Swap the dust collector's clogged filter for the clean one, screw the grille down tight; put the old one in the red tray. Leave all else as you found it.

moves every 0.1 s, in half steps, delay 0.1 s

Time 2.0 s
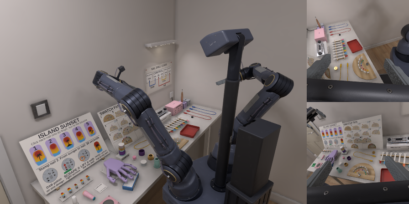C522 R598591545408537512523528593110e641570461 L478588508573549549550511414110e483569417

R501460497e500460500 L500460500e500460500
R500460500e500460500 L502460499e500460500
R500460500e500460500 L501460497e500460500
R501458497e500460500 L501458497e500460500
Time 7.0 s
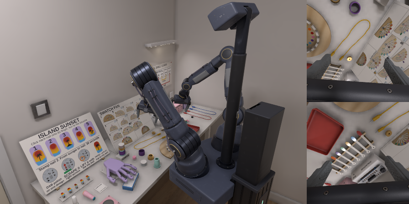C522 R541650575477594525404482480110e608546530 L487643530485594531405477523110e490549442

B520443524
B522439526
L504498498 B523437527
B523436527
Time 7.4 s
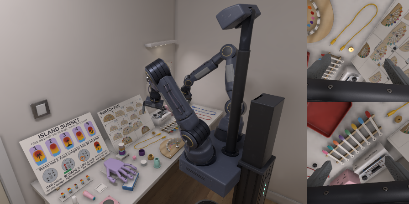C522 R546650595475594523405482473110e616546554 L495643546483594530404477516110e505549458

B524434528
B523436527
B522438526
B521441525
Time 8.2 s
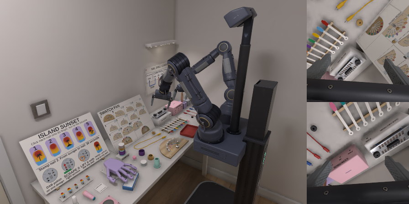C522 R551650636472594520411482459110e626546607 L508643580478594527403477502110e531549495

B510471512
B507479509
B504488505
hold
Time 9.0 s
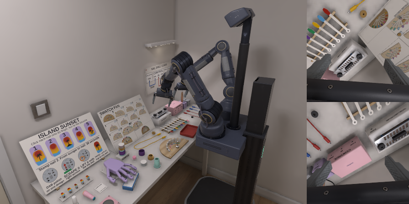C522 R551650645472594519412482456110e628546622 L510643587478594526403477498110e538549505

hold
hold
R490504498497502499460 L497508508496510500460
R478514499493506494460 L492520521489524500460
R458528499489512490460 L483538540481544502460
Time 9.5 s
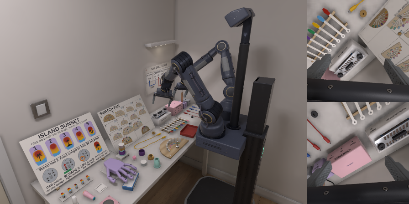C522 R550650645472594518412482457110e626546622 L510643588478594525403477501110e537550507

R438538499485518485500 L476552559472562501500
R419548499482522479500 L471566572469578499500
R412552500482524479460 L469570577469586494460
R418556497483522481463 L469572573473586492461
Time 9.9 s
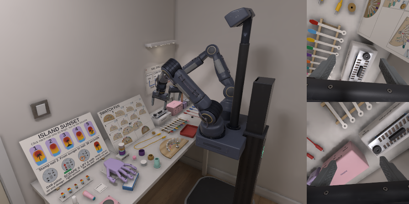C522 R537659645485598510405489470081e608555627 L505655601488598514414483548083e523562522

R430558496484520483500 L475572566478578490500
R455556498490514487500 L484568547488554492500
R480548500 L492558521495526498500
R495538498500502500500 L498542505500510500500
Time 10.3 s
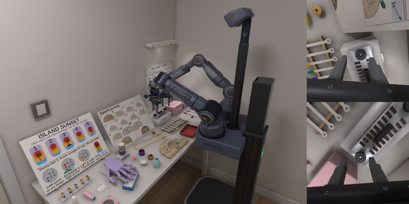C522 R521672645500600500401500485044e587572630 L499671615500600501451500587044e514585542

R499528498 L501532502
R502514499 L499518498
R502504499501500502460 L501504497500500500460
R502500499501500502460 L502498499500500500460
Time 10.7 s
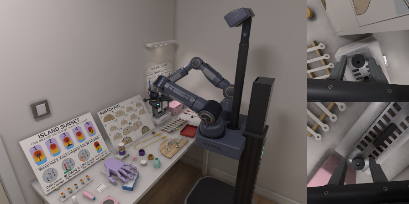C522 R521678645500600500401500486044e584576630 L498679616500600500455500589044e513589544

R502498499500500500460 L502496499501500502460
L502498499
R502498499500500500460 L502498499500500500469
R502498499500500500472
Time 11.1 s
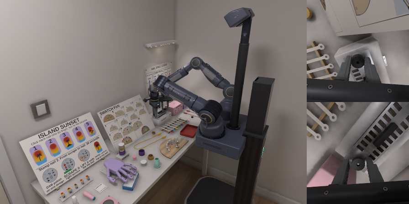C522 R521679645500600500401500486028e584576630 L498678616500600500455499589025e513589544

hold
hold
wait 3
R502498499500452500500 L503498497500454500500
R502498499500406500500 L503498497500408500500e509492511
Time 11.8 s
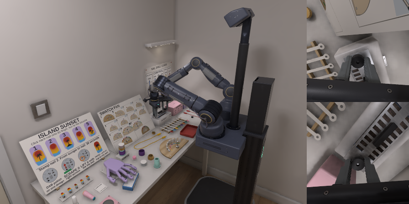C522 R521679645500600500402500482026e584576630 L498678616500600500452500588024e513589544

R502498499500390500500 L504498498500390500500
R502498499500392500500 L504498498500390500500
R502498499500392500500e513520529 L504498498500390500500
R502498499500388500500 L504498498499386498500
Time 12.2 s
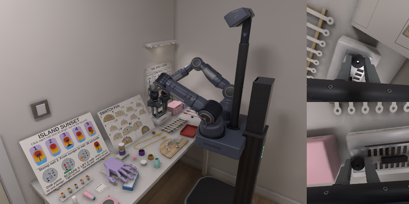C522 R521678645500600500446500416026e587578635 L498678616500600501403500525024e516586546

R502498499500388500500 L504498498499386498500e513494514
R502498499500390500500 L502498499500390500500
R502498499500390500500 L502498499500390500500
R502498499500388500500 L502498499499388498500
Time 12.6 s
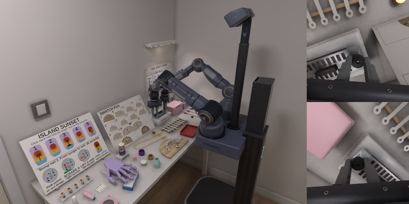C522 R521678645500600500528500404026e589582641 L498678616500600500417500444024e519583549

R502498499500392500500 L502498499500392500500
R501498497500390500500 L502498499500390500500
R501498497500388500500e508526523 L502498499500390500500
R501498497500398500510 L502498499500398500512
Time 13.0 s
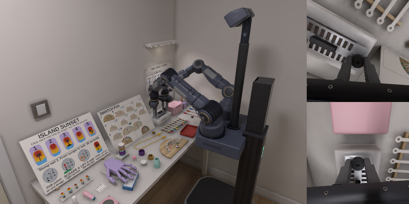C522 R521678645500600500590500456026e591585645 L498678616500600500487500401024e524580553

R501498497500438500500 L502498499500438500500
L502498499500476500500
hold
R502498499500500500500
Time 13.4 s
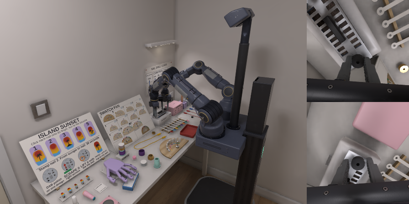C522 R520678645500600500600500493036e593588648 L498678616500600500525500403029e527579555

L501498497
hold
hold
R501498497500546500500 L501498497501546502500
R501498497500594500500 L501500497501594502500e475514483
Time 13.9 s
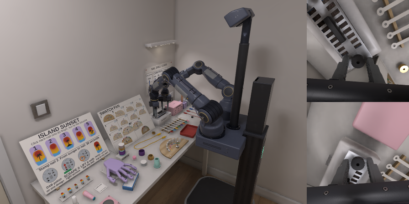C522 R521678645500600500600500493036e593588648 L498678616500600500525500403036e527579555

R501498497500610500500 L501500497500610500500
R502500499500610500500 L501500497500610500500
R502498499500610500500 L502498499500610500500
R501498497500608500500 L501500497500608500500
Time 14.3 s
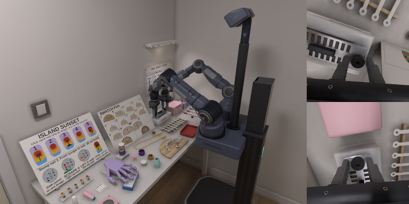C522 R521678645500600500567500426036e591584644 L498678616500600500451500413036e522581551

R501498497500612500500e488490483 L501500497500612500500
R501500497500612500500 L501500497500612500500
R502500499500610500500 L502500499500610500500
R502498499500608500500 L502500499500608500500
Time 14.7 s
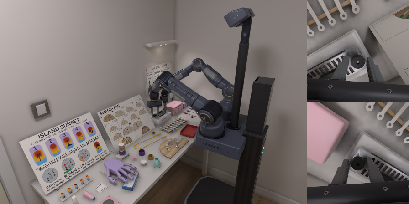C522 R521679645500600500490500401036e589581640 L498679616500600500402500478036e518584548

R502498499500612500500 L501500497500612500500
R501498497500610500500 L501498497501610502500e480522489
R501498497500608500500 L501500497501608502500
R502500499500602500500 L502500499500602500500
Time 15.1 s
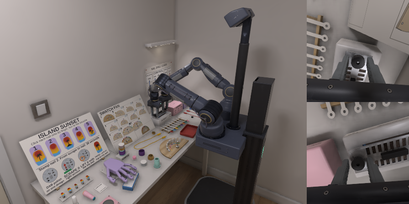C522 R520679645500600500420500440036e586577634 L498679616500600500418500558036e514588545

R502500499502564499500 L502498499500564500500
L502498499500522500500
R502498499500502500500
R502498499500500500464 L502498499500498500464
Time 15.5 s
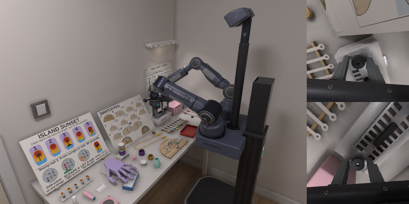C522 R520679645500600500401500486036e584576630 L498679615500600500456500590036e512590544

hold
hold
hold
hold
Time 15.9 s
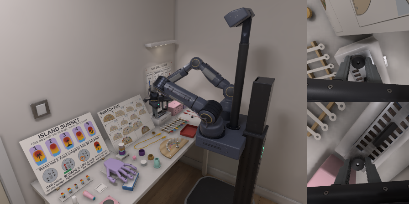C522 R520679645501600500401501486026e584576630 L498679616500600500455500589026e512590544

hold
R502500499501492502500e503508512 L503498497500492500500
R502500499500454500500 L503498497500454500500
R502500499498412501500 L503498497500414500500
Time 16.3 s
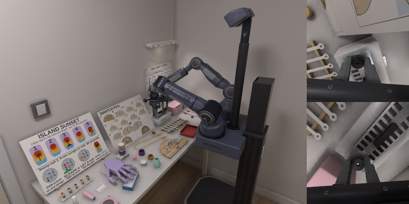C522 R520679645500600500401500483025e584576631 L498679616500600500453500588025e513590544

R502500499498392501500 L503498497500392500500
R502500499500390500500 L503498497500390500500e512490512
R502498499500388500500 L503498497498386501500
R502498499500390500500 L503498497498388501500
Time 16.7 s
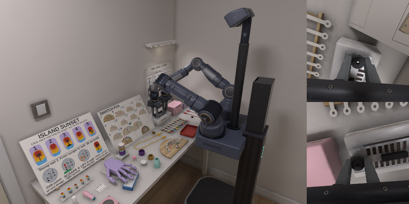C522 R521679645500600500438500421025e587579636 L498679616500600501406500534025e515587546

R502498499500390500500 L503498497500390500500
R502498499500390500500 L503498497500390500500
R502498499500390500500 L503498497500388500500
R502498499498392501500 L503498497500390500500e515492515
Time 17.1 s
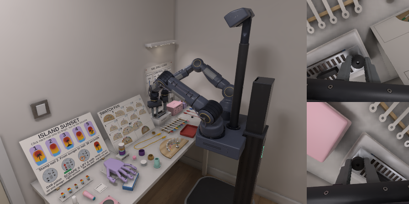C522 R521679645500600500518500402025e589582641 L498679616500600500412500453025e520583549

R501498497498390501500 L503498497500390500500
R501498497500390500500e509526525 L503498497500388500500
R501498497500390500500 L503498497500388500500
R501498497498398501511 L503498497500398500511
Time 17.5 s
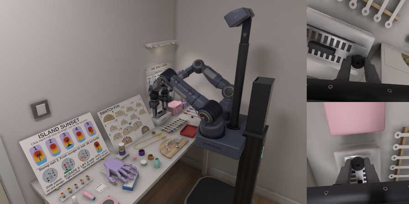C522 R521679645500600500585500447025e591586646 L498679616500600500476500403025e524580552

R501498497498436501500 L501498497500434500500
R501498497500480500500
L501498497500496500500
R501498497500500500500
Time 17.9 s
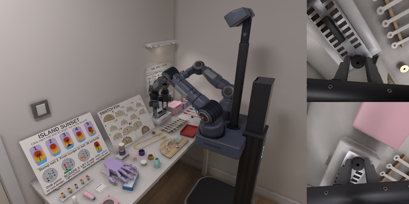C522 R520679645500600500600500493025e592588648 L498679616500600500525500403036e527579555

R502500499
R502500499500508500500 L502500499500508500500
R502498499500546500500 L502500499500546500500
R501498497500588500500 L501498497500588500500
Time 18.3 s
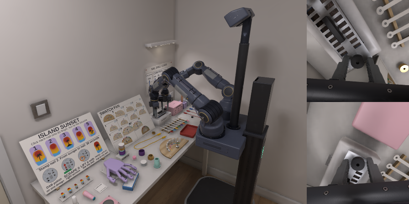C522 R521679645500600500600500491036e592588648 L498679616500600500523500403036e527579555

R501498497500608500500 L500498496500608500500
R501498497502610499500 L501498497500610500500
R502498499502612499500e490488483 L502498499500612500500e472520482
R502498499500608500500 L502498499500610500500
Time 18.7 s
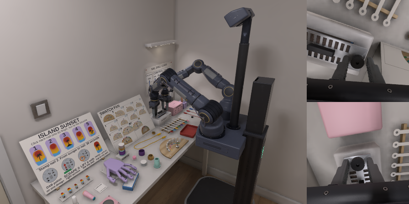C522 R521679645500600500567500426036e590584644 L498679615500600500451500413036e523581552

R502498499500608500500 L501500497500608500500
R501498497500610500500 L501500497500608500500
R501498497500610500500 L501500497500610500500
R502498499500612500500 L502498499500612500500
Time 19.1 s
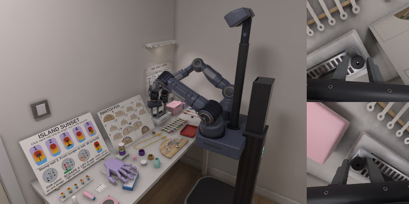C522 R521679645500600500491500400036e589581640 L498679615500600500403500477036e518584548

R502498499500610500500 L502498499500610500500
R502498499500610500500e489492481 L502498499500610500500
R501498497500612500500 L501498497500612500500
R502498499502604499500 L501498497500604500500e483524490
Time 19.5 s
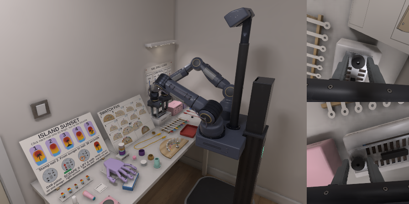C522 R521679645500600500420500440036e586578635 L498679616500600500418500557036e514587546

R502498499502564499500 L502500499500564500500
R501498497500520500500 L502500499501520502500
L502498499
R502498499500500500464 L502496499500500500464
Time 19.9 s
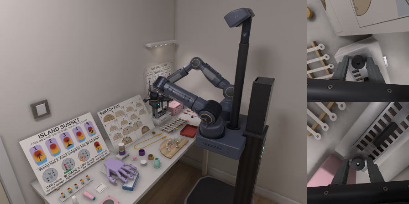C522 R521679645500600500401500486036e584576631 L498679615500600500455500589036e512590544

hold
hold
hold
hold
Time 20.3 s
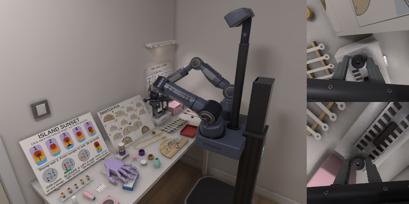C522 R520679645500600500401500486025e584576631 L498679616500600500455500590033e512590544

hold
hold
hold
R501500497500452500500 L503500497500454500500
R501500497500406500500 L503500497500406500500
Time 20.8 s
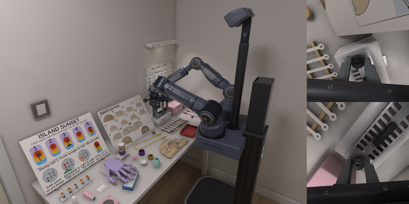C522 R520679645500600500402500482024e584576631 L498679616500600500452500588026e512590544

R501498497500390500500 L503500497500390500500
R502498499498390501500 L503498497500388500500
R502498499498390501500 L503498497500388500500
R501498497500392500500e511522530 L503498497500390500500e512490512
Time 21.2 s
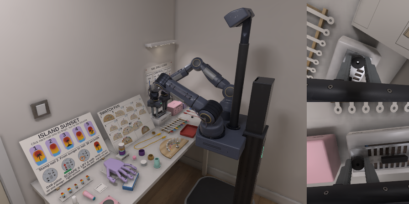C522 R520678645500600500447500415024e587578636 L498679616500600500403500524026e516586546

R501498497500390500500 L503498497500390500500
R501498497498388501500 L503498497500386500500
R501498497498388501500 L503498497500386500500
R502498499500388500500 L503498497500388500500
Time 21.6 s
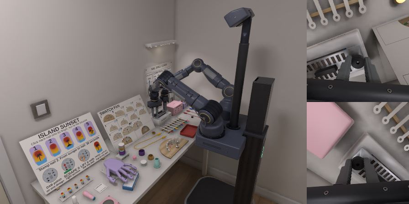C522 R520678645500600500528500404024e589582641 L498679616500600500417500444026e519583549

R502498499500392500500 L503498497500390500500
R502498499500390500500 L503498497500388500500
R502498499500390500500 L503498497500390500500e518494516
R502498499500396500512 L503498497500396500510
